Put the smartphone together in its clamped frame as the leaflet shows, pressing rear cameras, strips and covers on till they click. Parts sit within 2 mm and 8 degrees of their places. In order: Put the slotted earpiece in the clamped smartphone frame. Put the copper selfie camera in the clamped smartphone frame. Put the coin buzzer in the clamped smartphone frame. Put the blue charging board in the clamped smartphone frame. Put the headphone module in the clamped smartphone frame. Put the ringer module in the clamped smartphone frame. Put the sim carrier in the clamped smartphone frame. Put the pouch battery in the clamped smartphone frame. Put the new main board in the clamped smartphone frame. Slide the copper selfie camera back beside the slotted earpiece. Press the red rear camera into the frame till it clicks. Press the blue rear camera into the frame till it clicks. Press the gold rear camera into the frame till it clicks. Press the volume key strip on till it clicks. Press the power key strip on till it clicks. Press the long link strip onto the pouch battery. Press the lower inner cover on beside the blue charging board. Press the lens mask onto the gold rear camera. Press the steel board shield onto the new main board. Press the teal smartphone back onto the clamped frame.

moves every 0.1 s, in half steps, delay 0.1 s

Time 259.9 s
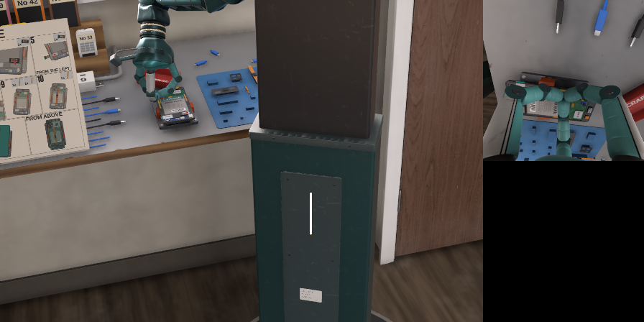C533 R439734682498600500518500598004t500490636i509505637m491505636e492653661

R498510501499522498500
hold
R499502503
hold
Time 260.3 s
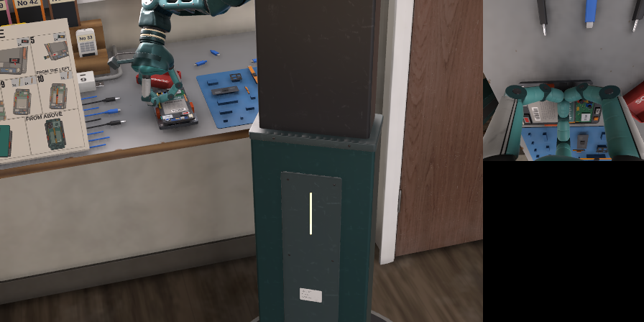C533 R439737682500600500534500594003t500491636i509505637m491505636e493654661

Rt500502499i498499499m502499499
Rt500501500i499500500m501500500
Rt500499500i501500500m499500500
Rt500498500i502501500m499501500
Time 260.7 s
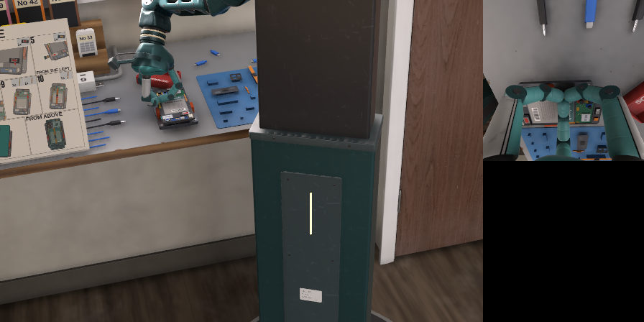C533 R439737682500600500534500594003t500491636i508505637m491505637e492654661

Rt500497500m498501500
Rt500497500i503502500m497502500
Rt500497500i503502500
hold
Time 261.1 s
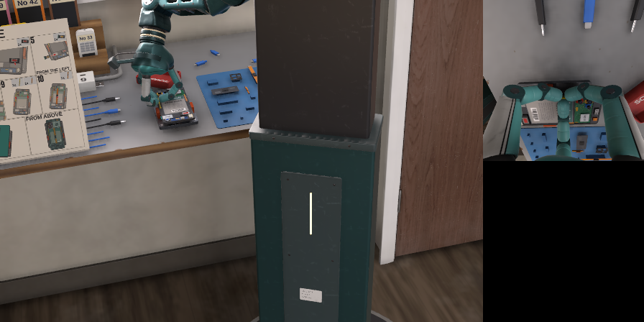C533 R439737682500600500534500594008t500488636i510506637m489506637e492654661

Rt500498500
R502498499
R500496500
R500494500
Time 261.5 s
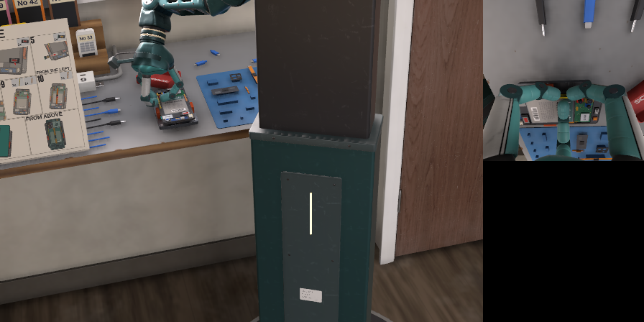C533 R439736682500600500534500594013t500485636i513507637m487507637e493654661

R500490500t500499500i501501499m499501500
R502484499
R500478500
R500476500
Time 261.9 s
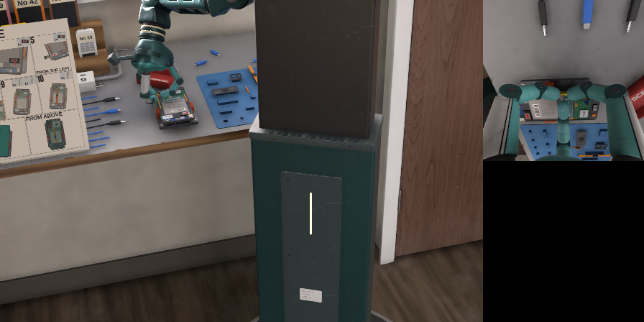C533 R439734682500600500534500594015t500485636i513508636m486508637e494655660

R500480500
R502490499
hold
hold
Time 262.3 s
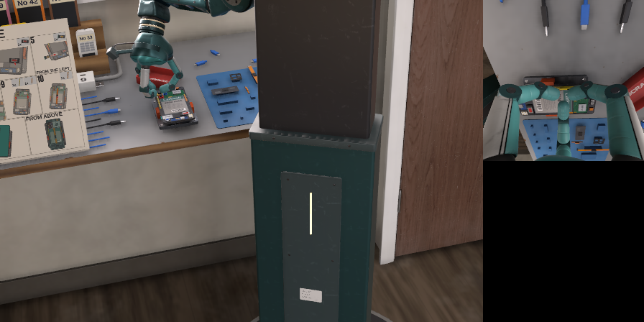C533 R439730682500600500534500594015t500485636i514508636m486508637e495657659

hold
R500508500t500505500i496498500m504497500
R503518501
R504524500m505497500
R504522500t500504500i496498500m505497499
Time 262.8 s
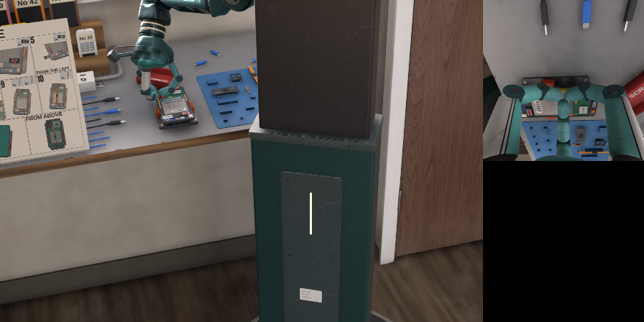C533 R439733682500600500534500594008t500489636i511506636m489506637e494656659

R503516501t500504500i496498500m505497499
R501510502t500504500i496498500m504497500
R500508500t500504500i496498500m504498500
R500510500t500501499i499499499m502499499
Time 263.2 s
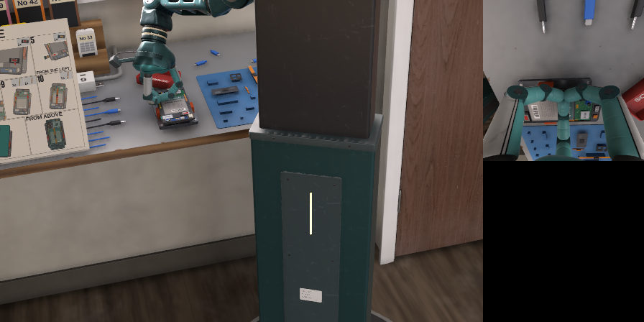C533 R440736682500600500534500594000t500492637i508504637m493504637e493655660

R502512499t500508494i489494491m511493490
R502516499t500515488i480489481m520488480
Rt500520483i475486473m525486471
R500510500t500519484i476486475m525486473
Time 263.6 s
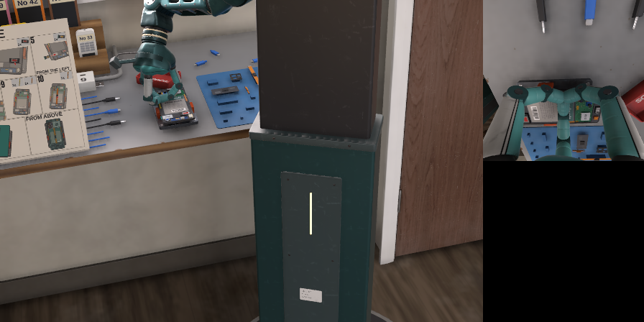C533 R440737682500600500534500594000t500494635i506504635m494504636e493654661

R500506500
R500500500
R500496500
R500494500
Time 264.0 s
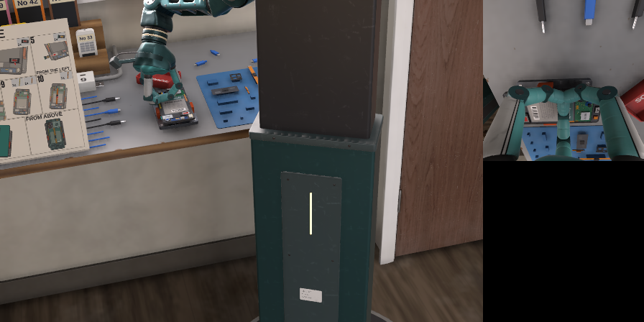C533 R440737682500600500534500594000t500494635i506503635m494503636e493655661

Rt500516486i478488478m522487477
Rt500518484i477486475m524486474
R502502499m524486473
R500504500
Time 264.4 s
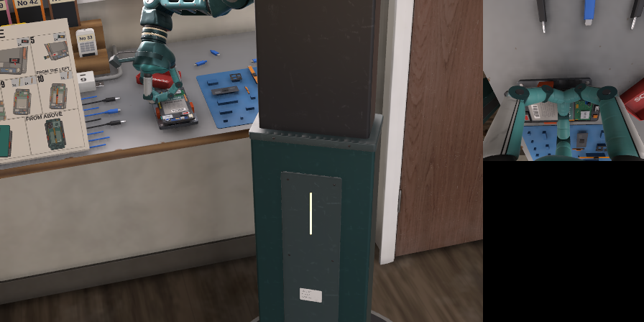C533 R440736682500600500534500594000t500494635i506503635m494503636e494655660

hold
hold
Rt500515487i480488479m521488478
Rt500511490i484491485m517490484
